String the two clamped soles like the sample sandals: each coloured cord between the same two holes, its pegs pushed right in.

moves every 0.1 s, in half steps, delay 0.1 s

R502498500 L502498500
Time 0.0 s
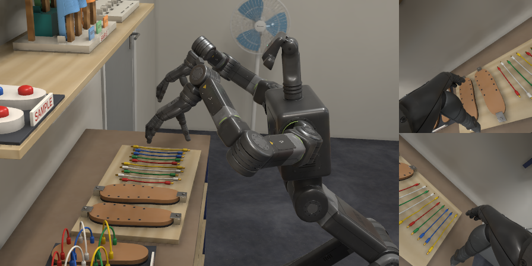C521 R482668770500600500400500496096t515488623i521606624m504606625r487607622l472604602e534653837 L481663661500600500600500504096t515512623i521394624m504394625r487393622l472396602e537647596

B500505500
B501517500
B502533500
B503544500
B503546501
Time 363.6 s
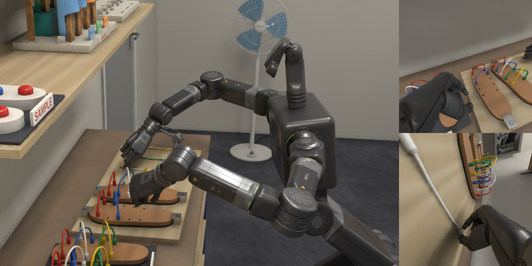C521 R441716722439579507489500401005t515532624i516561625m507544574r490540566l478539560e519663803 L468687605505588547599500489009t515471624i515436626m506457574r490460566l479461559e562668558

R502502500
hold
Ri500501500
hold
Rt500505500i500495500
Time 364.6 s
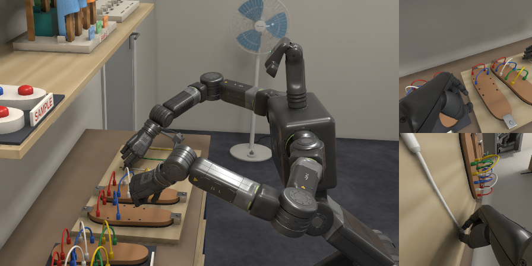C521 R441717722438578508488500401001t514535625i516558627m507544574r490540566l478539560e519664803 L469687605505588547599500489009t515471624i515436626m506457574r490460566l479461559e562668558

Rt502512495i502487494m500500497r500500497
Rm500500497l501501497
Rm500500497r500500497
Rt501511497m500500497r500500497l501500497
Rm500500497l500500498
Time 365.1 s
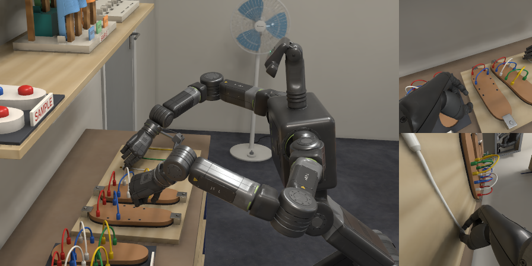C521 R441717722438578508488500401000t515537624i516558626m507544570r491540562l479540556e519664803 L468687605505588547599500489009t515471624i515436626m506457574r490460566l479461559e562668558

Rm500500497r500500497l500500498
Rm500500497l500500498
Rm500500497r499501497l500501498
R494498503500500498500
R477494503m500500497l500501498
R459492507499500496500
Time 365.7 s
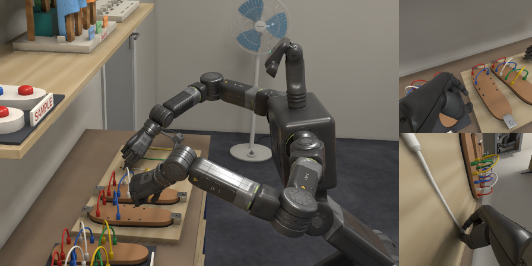C521 R440717723439579508488500401000t515536624i516557626m507544565r490540558l479541553e519664803 L469687605505588547599500489009t515471624i515436626m506457574r490460566l479461559e562668558

R443492506499500496500t501508497i501491497m500501498r500501499l500501499e474498468
R432494507499500496500t501505499i501494499m500501500r500502500e471502462
R430494507501500496500i501494498m500500502l500500501
R434496507501500494500r500501502
R442504508m500499502l501499502
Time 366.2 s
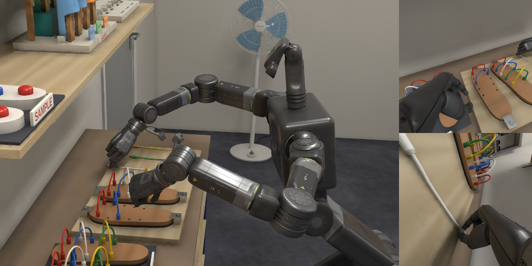C521 R425716724442581507488500401001t515536625i516558626m507545564r490542557l478542552e512665795 L468687605505588546599500489009t515471624i515436626m506457574r490460566l479461559e562669558

R455510506498500498500t501506498m500500502
R471516506r500499501
R483514504
hold
hold
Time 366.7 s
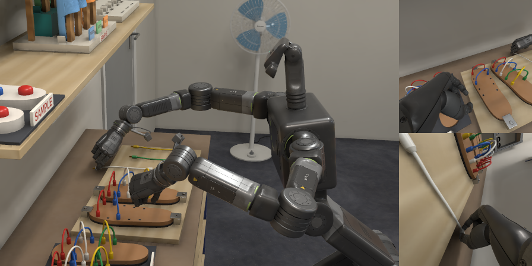C521 R415720725445583507488500401001t515535624i516558626m507544566r490542559l479541554e508670786 L468687605505588547599500489009t515471624i515436626m506457574r490460566l479461559e562669558

hold
Rt501505499i501495499
Rt500502500i500498500
Rt500499500i500501500
Rt500499500
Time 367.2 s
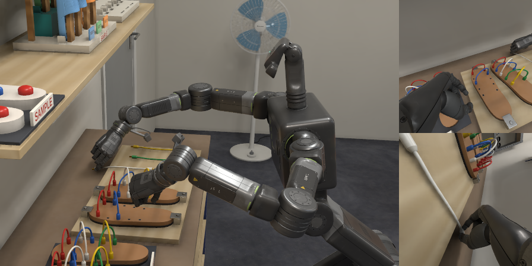C521 R414720725444583507488500401001t515535625i516558626m507544567r490541559l479540554e507670786 L468687605505588547599500489009t515471624i515436626m506457574r490460566l479461559e562669558

Rt500498499i500502499
Rt500498500i500503500
Rt500497500
Ri499503500m500500502r500500502l500500502
Rl500498503
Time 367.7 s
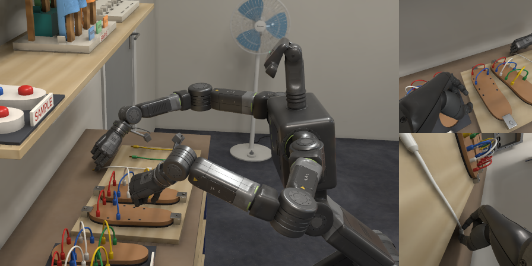C521 R414720725444583507488500401005t515532624i516561626m507545567r490541559l479540554e507670786 L468687605505588547599500489009t515471624i515436626m506457574r490460566l479461559e562669558

R502502502501500508500
R504506501502500516500m499500502r500500502l501499503
R508510501503500521500r500500502
R508508501502500518500m500500502r500500502e508494515
R506504501500500512500m500500502r500500502l500500502e505494509
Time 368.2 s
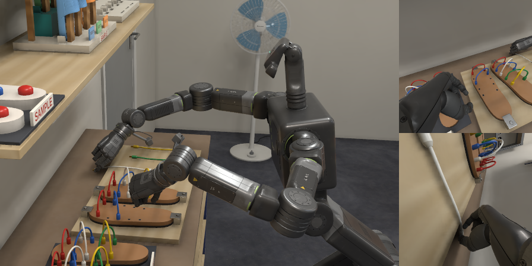C521 R415721725437577508488501401008t515531625i515563625m506544570r490541563l479539558e509671789 L468687605505588547599500489009t515471624i515436626m506457574r490460566l479461559e562669558

Rm500500502
Rm500500502
Rm500500502r500499501
R502498502
Rr500499501
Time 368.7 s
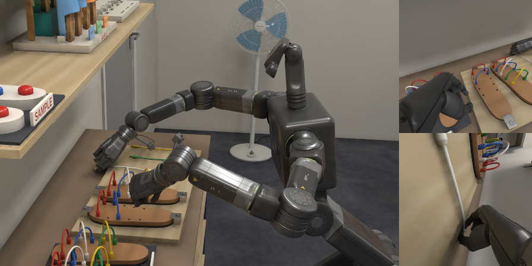C521 R415722725433574509488500401008t515531625i515563625m506544572r490541565l479539560e510670790 L468687605505588547599500489009t515471624i515436626m506457574r490460566l479461559e562668558

Rm500499501
Rt500503500i500497500
Rt500506500i500495500
Ri501495500
Rt500505500i501495500
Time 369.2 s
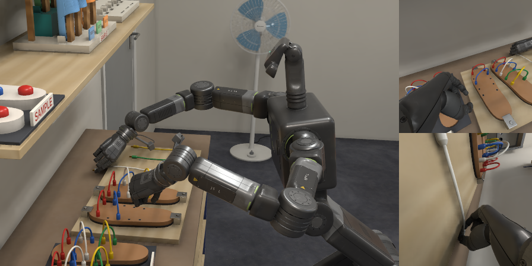C521 R415722725433574509488500401004t515533625i515561626m506543574r490540566l479539560e510670790 L468687605505588547599500489009t515471624i515436626m506457574r490460566l479461559e562668558

Rt500503499i500496499
Rt501510496i502489496m500500498r500500498l500501498
Rt502517493i503483493m500500497r500500497l501500497
Rt501513495i502488495m500500497l501500497
Rt501509497i501492497m500500497r500500497l501501497
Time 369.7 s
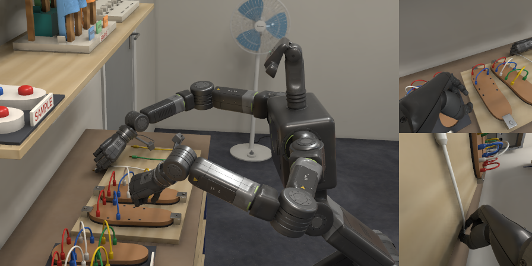C521 R415722725433574509488500401000t515536624i516558625m507543572r490540564l479539558e510670790 L468687605505588547599500489009t515471624i515436626m506457574r490460566l479461559e562668558

Rm500500497r500500497l501500497
Rm500500497l500500498
Rm500500497r500500497l500500498
hold
Rm500500497r500501497l500501498
R502496500
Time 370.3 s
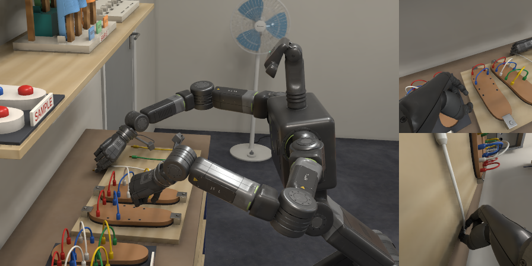C521 R415722725433574509488500401000t515536624i516558625m507544567r491540559l479540553e510670790 L468687605505588547599500489009t515471624i515436626m506457574r490460566l479461559e562668558

R506482501494506497500m500500497l500501498
R510466501491514495500r499501499
R514450502487518492500
R516444500484520488500m500501498r499501499l500501499
R518436498482524485500
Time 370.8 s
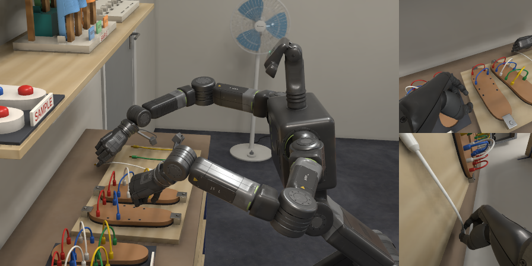C521 R417715725437577509478494403000t515536624i516558625m507544564r490542557l478541551e511666792 L468687605505588547599500489009t515471624i515436626m506457574r490460566l479461559e562668558

R519432494480526485500e507458507
R522428489478528485500t501510497i501490497r500501499e507456505
R522430485478528485500t501512496i502488496e506460501
R523428477480526485500t502514495i503486495
R526428471480526485500t503517494i503484494
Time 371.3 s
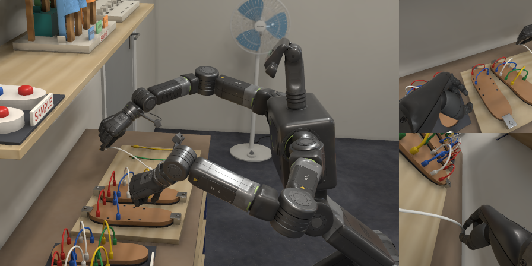C521 R422698722450586507454481413000t515536624i516558625m507545562r490543556l478542551e513656794 L468687605505588547599500489009t515471624i515436626m506457574r490460566l479461559e562669558

R527428465480528485500t503518494i503482493
R525430465478528485500t502516495i502484494
R525430463478528485500t502510497i501491497r500501500
R527430463480528485500t502509497i501492497e499460478
R527428463480526485500e500458474
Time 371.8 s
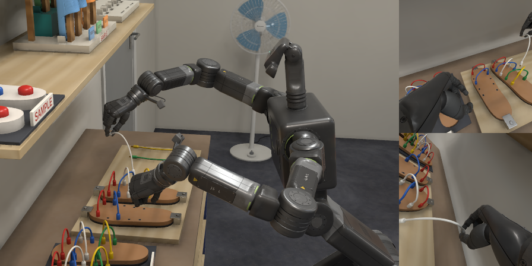C521 R429680712463593501432474432000t515536624i517558625m507545562r490543556l478542550e512647790 L468687605505588547599500489009t515471624i515436626m506457574r490460566l479461559e562669558

R527428463478526485500e500462474
R525434463478528485500e498464469
R524440459480528485500e497466465
R523444451480526487500e496462457
R522460444480526485500
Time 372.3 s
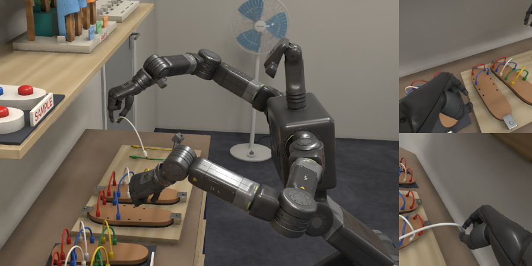C521 R435663701474596490414473456000t515536624i517558625m507545562r490543556l478542550e512636783 L468687605505588547599500489009t515471624i515436626m506457574r490460566l479461559e562669558

R517476436480526485500
R512482427478528487500
R512492423478528485500
R513496421480526485500
R513498419480526487500e489490420
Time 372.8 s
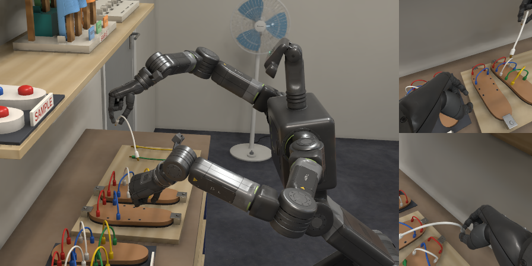C521 R439658681484596477404479483000t515536624i517558625m507545562r490543556l478542550e509631768 L468687605505588547599500489009t515471624i515436626m506457574r490460566l479461559e562669558

R511498419480528487500e497488421
R513498419478528487500
R513500419478526485500
R512506425480524487500
R511514433482522487500
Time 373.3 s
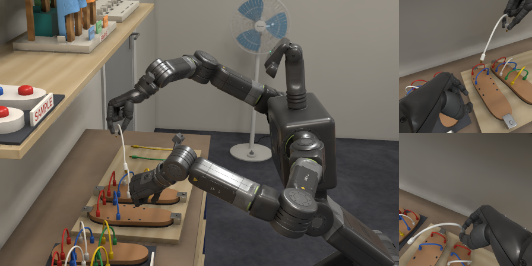C521 R441659659488592463401491510000t515536624i517558625m507545562r490543556l478542550e507630748 L469687605505588547599500489009t515471624i515436626m506457574r490460566l479461559e562668558

R514532443485518490500
R514548457489512492500e489538462
R514570474492506497500e484544486
R514586488496500497500e482550502
R514598498498496500500e476564511
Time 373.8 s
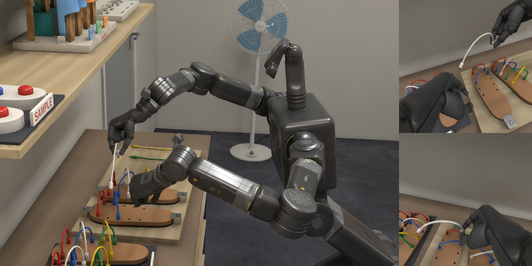C521 R444671646489588455403500522000t515536624i517558625m507545562r490543556l478542550e505637736 L468687605505588547599500489009t515471624i515436626m506457574r490460566l479461559e562669558

R516602500498496500500
R514596500498496500500t503508498
R510586501500496500500
R508576503500496500500
R508564501
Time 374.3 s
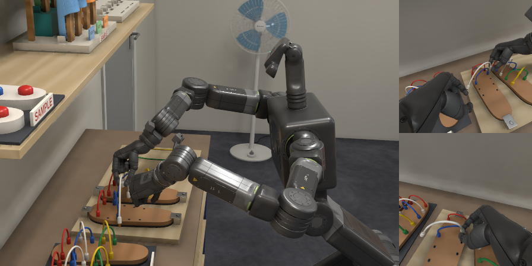C521 R447697646492588454402501519001t517536624i517558625m507545562r490543556l478542550e500652739 L468687605505588547599500489009t515471624i515436626m506457574r490460566l479461559e562668558

R506546503e497520496
R504532503t500509497
R502514502
hold
hold
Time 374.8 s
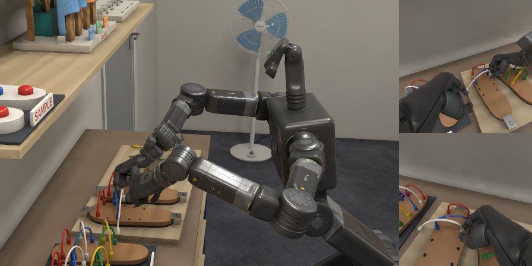C521 R448707645492588453402501518001t516536624i517558625m507545562r490543556l478542550e499657740 L468687605505588547599500489009t515471624i515436626m506457574r490460566l479461559e562669558

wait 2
R504502501
R504506501
R504510501
R502508502
R502510502
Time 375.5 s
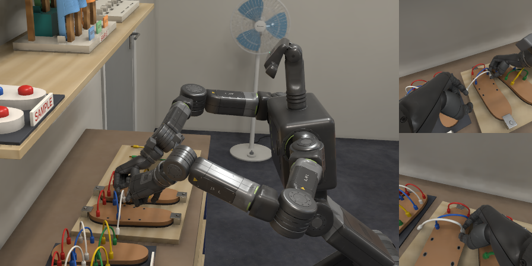C521 R448708645492588453402501518001t516536624i517558625m507545562r490543556l478542550e499658740 L468687605505588547599500489009t515471624i515436626m506457574r490460566l479461559e562669558

R502510502
hold
R502502502t500510497i501490497
Rt500513496i501488496
Rt501515495i502486495
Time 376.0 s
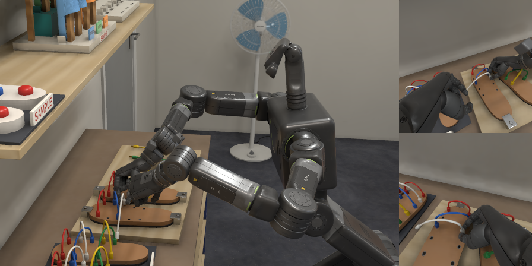C521 R448710645492588454402501518000t516536624i517558625m507545562r490543556l478542550e499659739 L469687605505588547599500489009t515471624i515436626m506457574r490460566l479461559e562669558

Rt501517494i503483494
Rt502522491i504478491m500500501l500500501
R503500508t503529487i505472486
R505500511t503530486i505471485
R505504511
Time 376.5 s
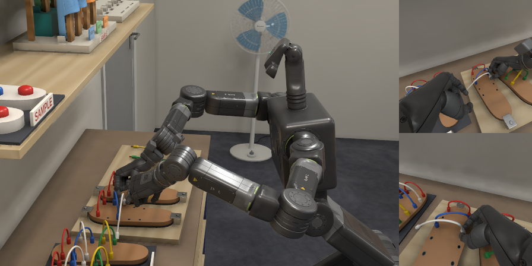C521 R448710645492588454402501518000t515537624i516558625m507545563r490543556l478542551e499659740 L468687605505588547599500489009t515471624i515436626m506457574r490460566l479461559e562669558

R505508509
R505512509
R505516507
R505520507
R503518506
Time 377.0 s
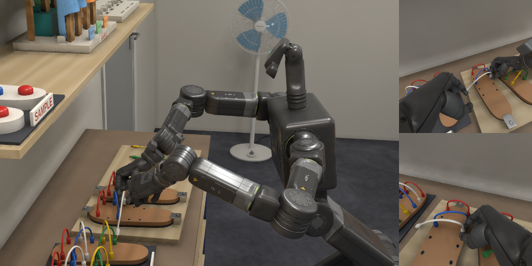C521 R448711646492588453402500518000t516538624i516558625m507545563r490543556l478542551e499660741 L469687605505588547599500489009t515471624i515436626m506457574r490460566l479461559e562669558

R505516507
R507514507
hold
R507514505
R506514503
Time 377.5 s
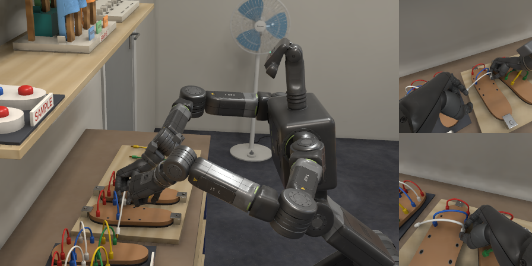C521 R448711646491588454402500518000t516538624i516558625m507545563r490543556l478542551e499660741 L468687605505588547599500489009t515471624i515436626m506457574r490460566l479461559e562669558

R506512503
R504508503
R501504504
R501502504
hold
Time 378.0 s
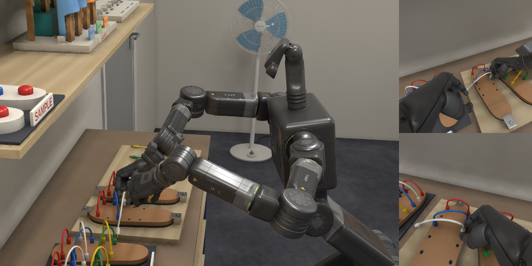C521 R448711646492588454402500518000t516538624i516558625m507545563r490543556l478542551e499660741 L468687605505588547599500489009t515471624i515436626m506457574r490460566l479461559e562669558

hold
Ri506470485
Rt502523490i504477489m500500502r500499502l500499501
Rt500508497i501491496m500498504r500499503l500499503
Rt499496500i499502500m499499509r500498508l501497506
Rt499494500i499504500m499499505r500498505l500498506
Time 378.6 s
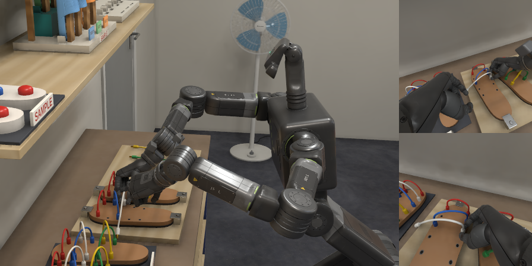C521 R448711646492588454402500518000t516537624i516559625m507543566r490542558l478541552e499660741 L469687605505588547599500489009t515471624i515436626m506457574r490460566l479461559e562669558

Rt499494500i499504500m500500503r500499503l500499505
Rm500500502r500500502l500499505
Rt500499500i500501500r500500502l500500504
R500502502500500500500m500500502r500500502l500500505
R500496500506500499500m500500502r500500502l500501504
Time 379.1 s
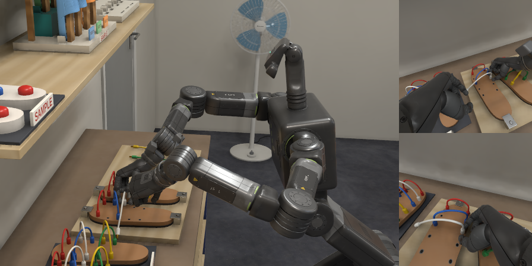C521 R448711646492589454402500518007t515531624i515563625m506543572r490541564l479538559e499660741 L469687605505588547599500489009t515471624i515436626m506457574r490460566l479461559e562669558

R498488498514500498500i500499500r500499501l500501504
R498482498519500496500r500499501e507496467
R498478498521500497500e507506463
R501478496521500497500e508512457
R501480494521500497500l500501498
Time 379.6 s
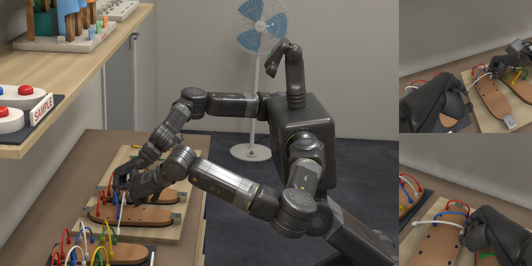C521 R448708646495595468402501518006t515531624i516562625m506543574r490540566l479539563e500659734 L468687605505588547599500489009t515471624i515436626m506457574r490460566l479461559e562668558

R501486496514500498500
Rl500500498
Ri499501500
Rl500499499
Rt500501500i500499500
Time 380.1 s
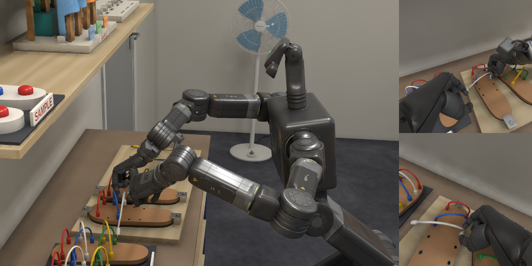C521 R448706645496597476402501518006t515531624i515562625m506543574r490540566l479539561e501659728 L468687605505588547599500489009t515471624i515436626m506457574r490460566l479461559e562668558

R504500503t500504500i500496500l500500499
R503500504
R503500504i500496500
Rt500503500i500495500
Rt500503500
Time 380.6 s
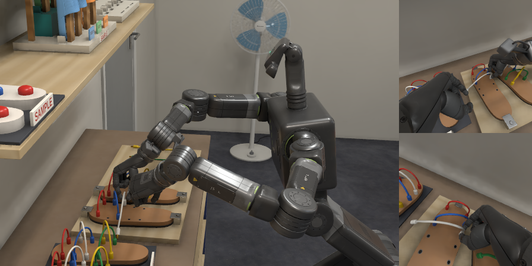C521 R448707646496597476402501518000t515535624i516558625m506543574r490540566l478539560e501659728 L468687605505588547599500489009t515471624i515436626m506457574r490460566l479461559e562668558

Rt500503500i501495500
Rt500503501i501495500
Rt500504500i501494499
R503506504t500506500i500499500
R503514506t500508499i500499499
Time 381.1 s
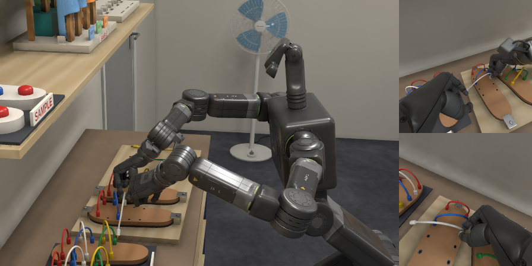C521 R448706646496597476402501518000t515537625i516554626m506543574r490540566l478539560e501659728 L469687605505588547599500489009t515471624i515436626m506457574r490460566l479461559e562668558

R503520506t500506498i501493498
R503526506t501510496i502488496m500500499r500501498l501500498
R501524504m500500498
R502524502t500510497m500500497r500500497l500500498
R501524504r500500498l500500498
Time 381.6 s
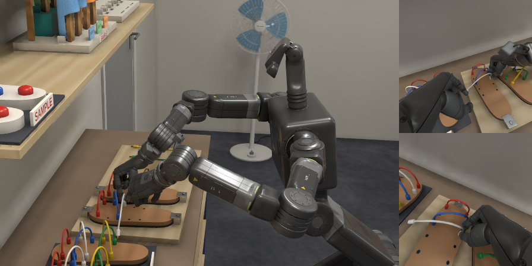C521 R448708646495597475402500518000t516538625i517554626m506543572r490541564l479539558e501660729 L469687605505588547599500489009t515471624i515436626m506457574r490460566l479461559e562668558

R503524506
R505524507
R507524505
R508522503
R508524501
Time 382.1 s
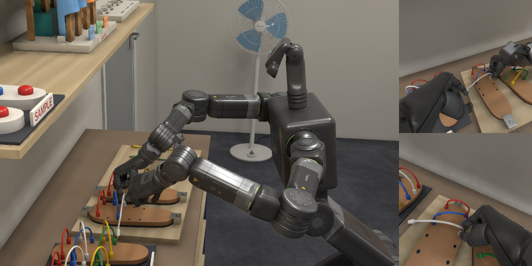C521 R448708646495597475402500518000t516538625i517554626m506543571r490540563l479539557e501660730 L469687605505588547599500489009t515471624i515436626m506457574r490460566l479461559e562669558

R506524499
hold
R504524501
R502522502
R502512502
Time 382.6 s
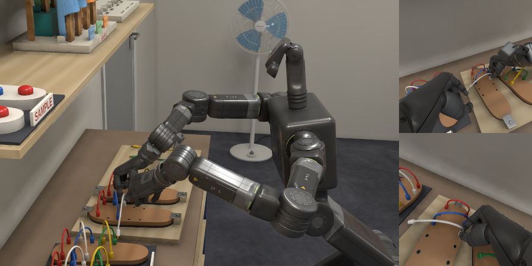C521 R448708646495597475402500518000t516538625i517554626m506543571r490540563l479539557e501661729 L469687606505588546599500489009t515471624i515436626m506457574r490460566l479461559e561669558

R504502503
R504502501m500501499r500500499
hold
hold
R504504503
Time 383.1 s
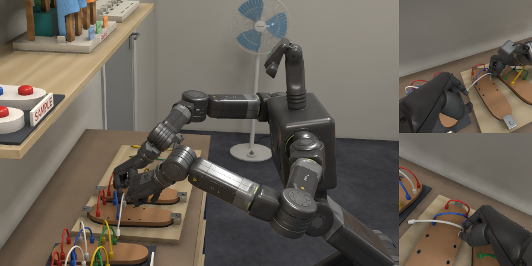C521 R448708646496597476402501518000t516539625i517554626m506544570r490540562l479539556e501660729 L468687605505588547599500489009t515471624i515436626m506457574r490460566l479461559e562669558

hold
hold
Rt500508497i501490497
Rt500501499i500498499m500500502r500500502l500500501
Rt500494499i499507499m500500504l500500502
Rt500492500i499511500
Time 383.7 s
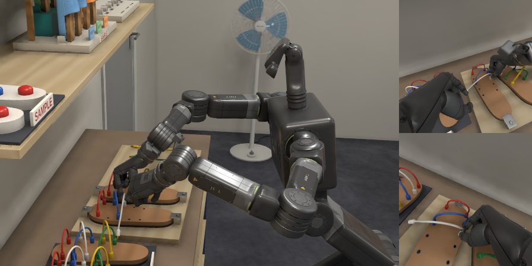C521 R448708646496597476402500518000t515538625i516554626m506544570r490540562l479539557e501660729 L468687605505588547599500489009t515471624i515436626m506457574r490460566l479461559e562668558

Rt500491500i499511499m500500503r500500502l500500502
Rt500495500i499506499r500500502
hold
Ri499502500
hold
